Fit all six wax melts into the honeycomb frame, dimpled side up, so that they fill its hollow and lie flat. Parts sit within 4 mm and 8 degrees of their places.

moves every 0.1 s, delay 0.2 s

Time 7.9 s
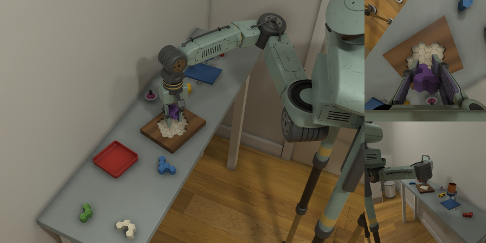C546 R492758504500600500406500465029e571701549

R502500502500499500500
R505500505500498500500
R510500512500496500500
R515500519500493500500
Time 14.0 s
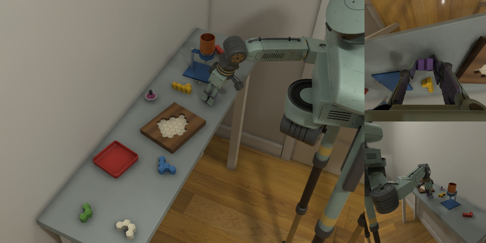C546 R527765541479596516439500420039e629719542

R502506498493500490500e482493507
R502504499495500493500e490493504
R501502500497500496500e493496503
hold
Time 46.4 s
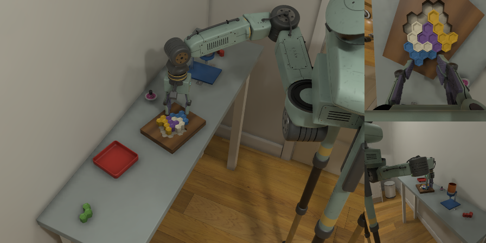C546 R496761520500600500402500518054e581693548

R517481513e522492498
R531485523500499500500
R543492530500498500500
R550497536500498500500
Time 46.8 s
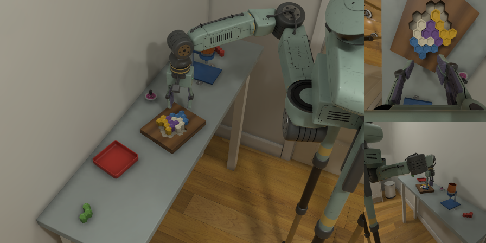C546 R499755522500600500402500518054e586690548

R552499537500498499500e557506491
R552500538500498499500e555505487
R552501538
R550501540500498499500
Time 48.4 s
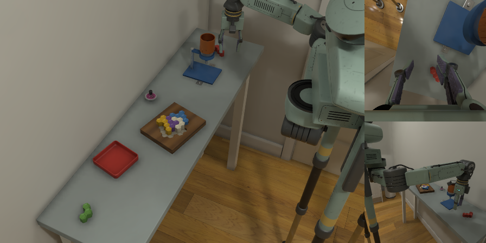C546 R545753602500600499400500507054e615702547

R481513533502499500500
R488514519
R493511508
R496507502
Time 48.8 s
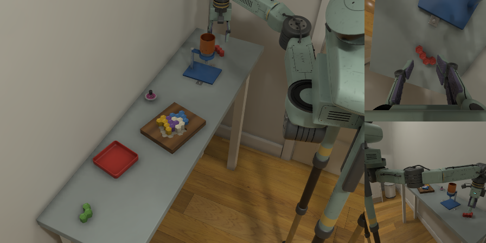C546 R536756621500600499400500505054e592705551

hold
hold
hold
hold
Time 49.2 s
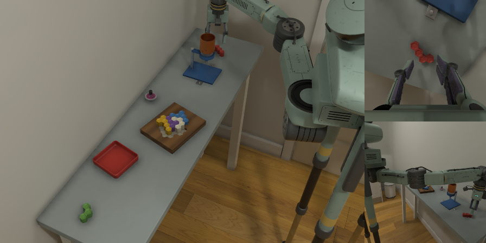C546 R534759623500600500400500505054e589707552

hold
R499503502
R498507503500501500500
R498511502500502500500
R499512501
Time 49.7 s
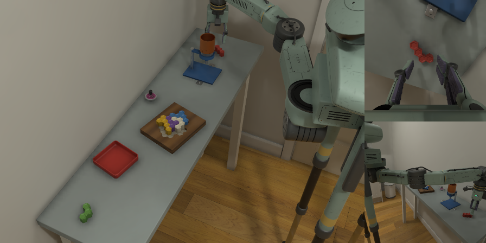C546 R534760623500600500400500505054e589707552

R500511501
R500509500500500500477
R500505500
hold
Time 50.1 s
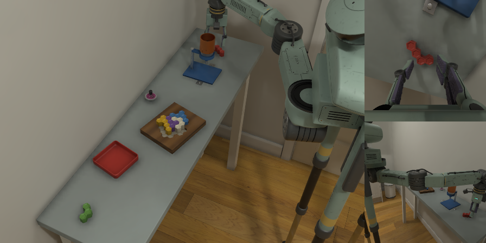C546 R534765624500600500400500507054e588710552

R500501500
hold
hold
R500501500
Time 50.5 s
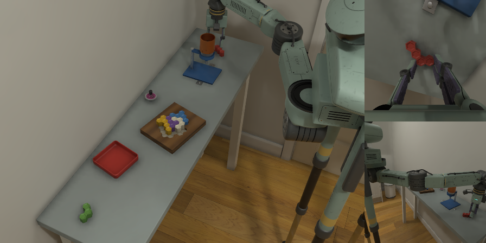C546 R534765624500600500400500507039e588710552

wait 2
R500495500
R500488500
R501475498
R503467493500497500500e506481497
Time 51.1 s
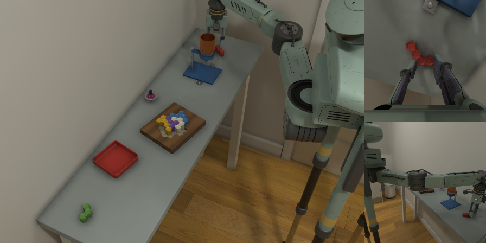C546 R534765624500600500400500507038e588710552

R511468479500488500500e528480496
R518476464499478500500e549485492
R524486454499472500500e559490489
R526494449499470500500e559495486
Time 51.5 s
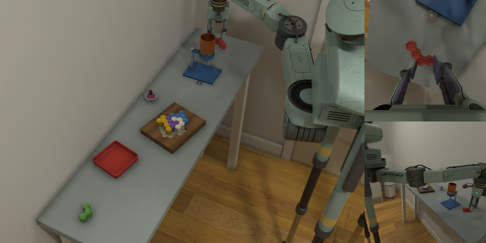C546 R535754620500600501400500500038e593704551

R525499448498469500500e554499484
R524500448498469500500e548503483
R520501446498468500500e541503483
R515500444499468500500e536503483
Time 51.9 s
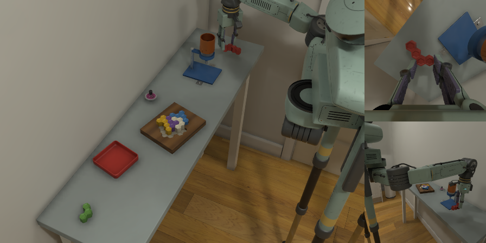C546 R545750600500600501408501460038e617701546

R506500443499469499500e526504487
R498500444499470499500e517504491
R488501445498469500500e508503496
R481500446498469500500
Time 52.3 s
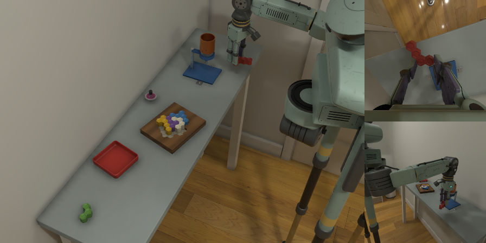C546 R552750578500600502435501424038e632702539

R475500449499469500500
R470500450499469500500e482501511
R467500453499469500500
R465500457499470500500
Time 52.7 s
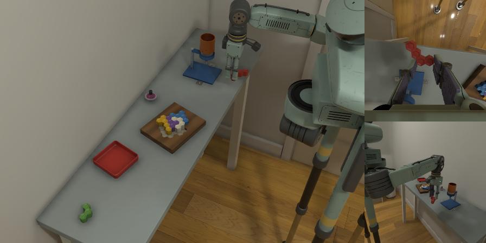C546 R545750556500600501473501404038e633703539

R461500457499469500500
R460500458499469500500e455500517
R459500459500469501500e452497514
R460500461500470501500e451497511
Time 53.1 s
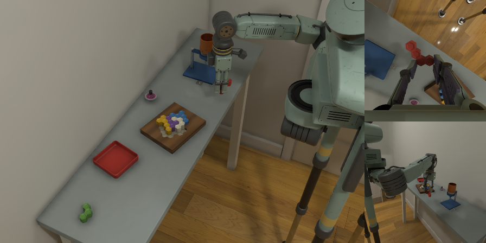C546 R531750537501600500517500402038e619703545

R460500460499470501500e447501509
R459500459499469500500e443500506
R460500460500470500500e442500502
R460501460500470501500e442501498
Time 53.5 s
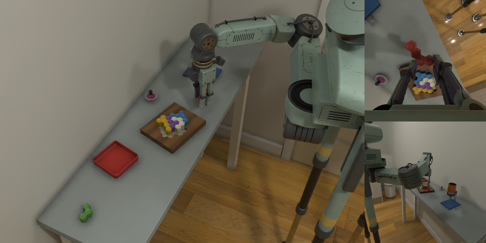C546 R514750520500600500558500419038e598702550

R461501461500470501500e445502495
R464503464500472501500e449503492
R469507469500476501500e458505492
R477511477499481501500e470507493
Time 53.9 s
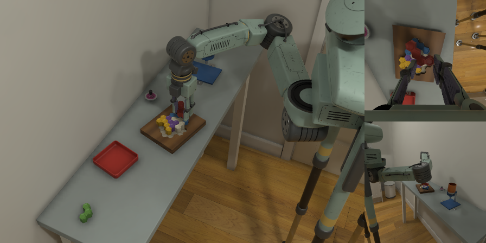C546 R497750503501600500587500451038e573702550

R486512486499486500500
R494510495500492500500
R499506499
hold
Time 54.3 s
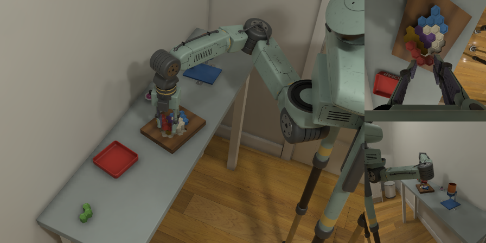C546 R488753493500600500597500477038e559705546

hold
hold
R500501500
R500503500
R500505500
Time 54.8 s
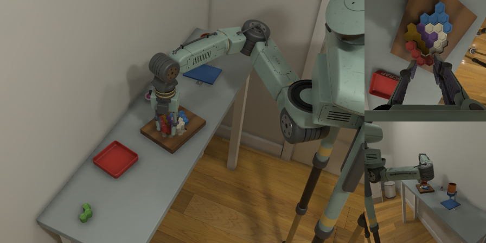C546 R487756492500600500598500481038e558706547

R500506500
R500508500
R500509500
R500509500
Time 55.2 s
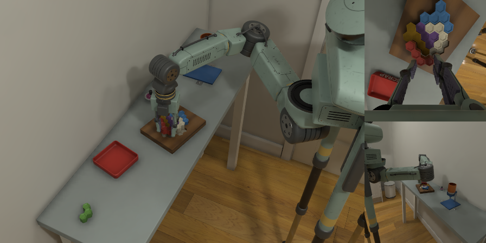C546 R487758492500600500598500481038e558707547

R500508500
R500507500
R500505501
R501503500
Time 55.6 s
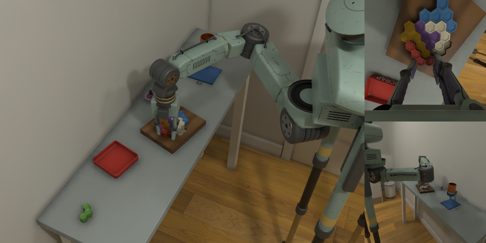C546 R487761492500600500598500481038e558709547

hold
hold
R500500500
R500500500500500500510
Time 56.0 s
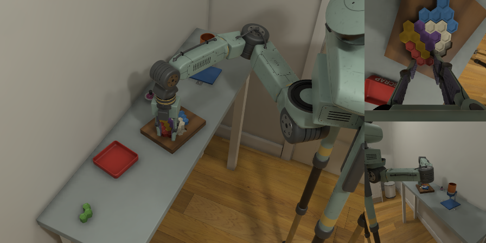C546 R487762492500600500598500481038e558710547

R500500500500500500506
hold
hold
hold
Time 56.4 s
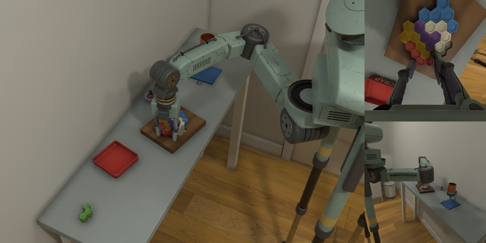C546 R487762492500600500598500481044e558710547

hold
R500497500
R500493500
R500490500
R499488499500500500509e498492498
R494484493500502500500e492486495
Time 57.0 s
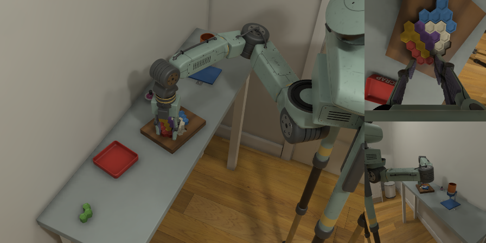C546 R487761492500600500598500481044e558709547

R488481485500504500500
R477485471500508500500
R469492461500512500500
R464497453500515500500e451490471
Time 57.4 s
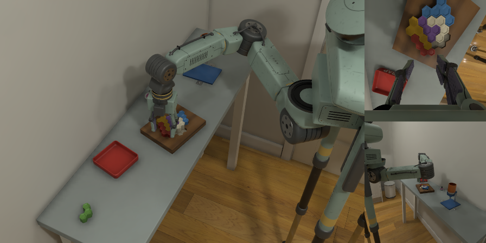C546 R484754488500600500597500477053e555705545

R462499451500516500500e451490466
R461500450500516501500e452492462
R461500450500516501500e455494459
R461500450500516501500e458496456
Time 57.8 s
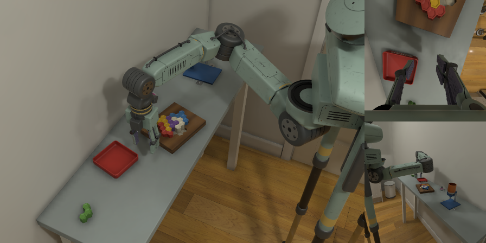C546 R469752469501600500590499457053e535700533

R461500450500516501500e460499453
R461500451500516501500e464501451
R461501450500516501500e467500447
R462503451500516501500e472502446
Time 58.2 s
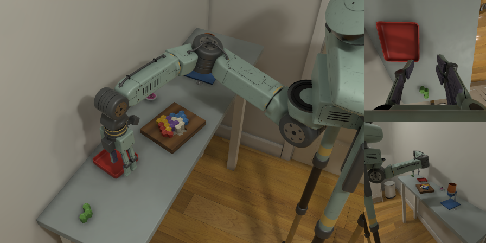C546 R453752448501600500578499438053e517699515

R464504455500515501500e477504447
R471509464500512501500e483508456
R478514473500510501500e488509466
R488516486500507501500
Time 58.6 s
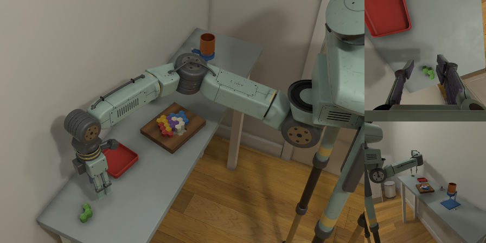C546 R438753428501600500563499422053e504700492

R494512495500504502500
R498507500
R500503500
hold
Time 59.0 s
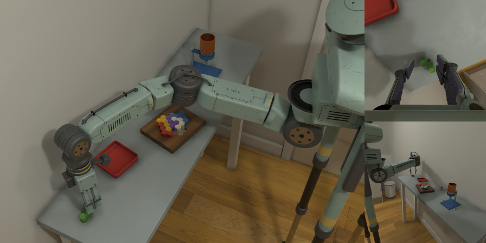C546 R433759423500600500556500417053e501703482

hold
R501503500
R503507498
R503511498
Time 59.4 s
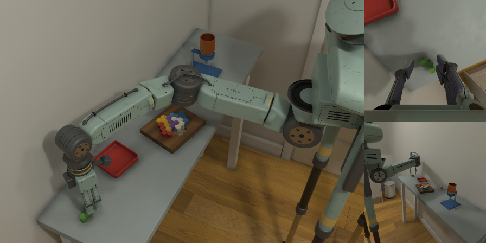C546 R433759423500600500556501417053e501703482

R501513499
R500511500
R500508500500501500477
R500505500
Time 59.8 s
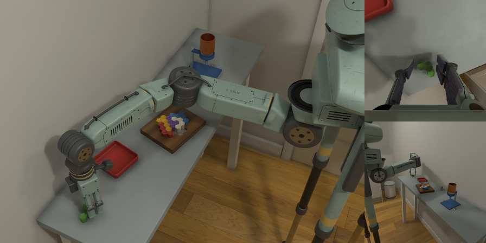C546 R434764422500600500556501417053e501705483

R500503500
hold
hold
hold
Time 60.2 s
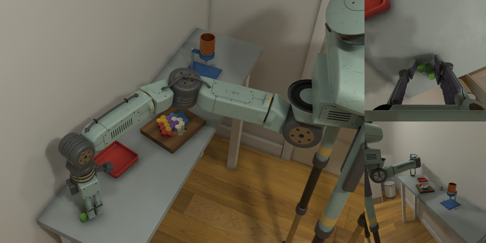C546 R434765422500600500555501417039e501707483

hold
hold
R500495500500500500504
R500487500
R502476502e502486500
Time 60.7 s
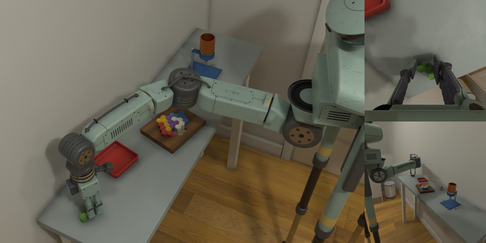C546 R434765422500600500555501417038e501707483

R506468506500501499500e505480504
R517469519500507500500
R530475533499514500500
R540486544499519499500e526486557
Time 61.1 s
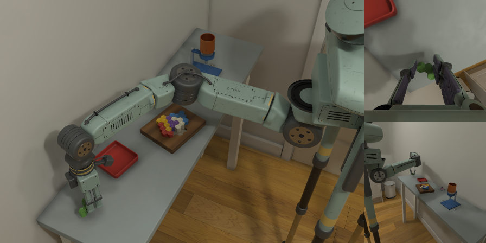C546 R435757423500600500555500416038e502702484

R543494547500520499500e531488556
R545500548501520499500e535491554
R546501549500521499500e539492552
R545500549500521498500e543492549
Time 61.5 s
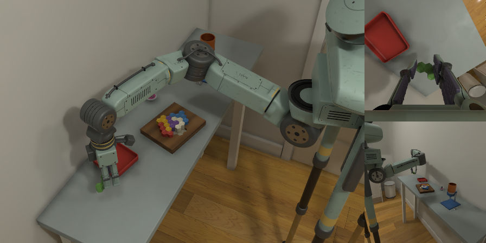C546 R449750439499600500534500406038e512695505

R545500549500521498500e546493545
R545500548500521499500e550495542
R546501549500521499500e555495539
R546500549500520499500e558494534
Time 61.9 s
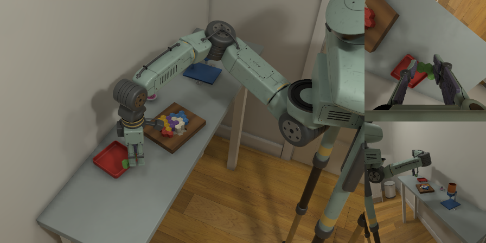C546 R468750459499600500505500400038e529692525

R545501548500520499500e560496530
R543501546500520499500e560499525
R541503544500519499500e559501520
R535507538500517499500e551503514
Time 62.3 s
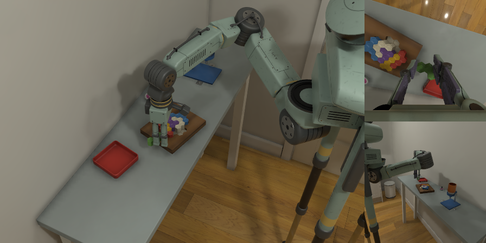C546 R486750479499600500476500403038e553690540

R527511529500514499500e540504509
R516513517500509499500
R507512508501505500500
hold
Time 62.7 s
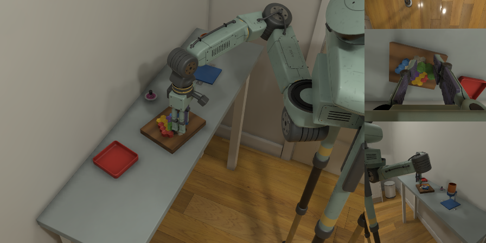C546 R501752494500600500454500411038e575691547

R500502501500501500500
R500500500
hold
hold
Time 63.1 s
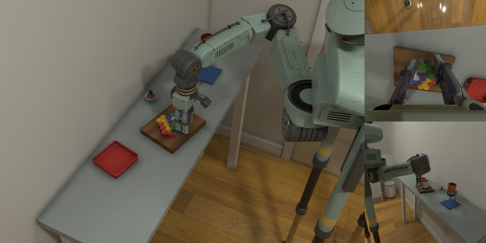C546 R503756497500600501450501414038e577692548

R499501500500501500500
R499503499
R499505499500501500500
R500507500
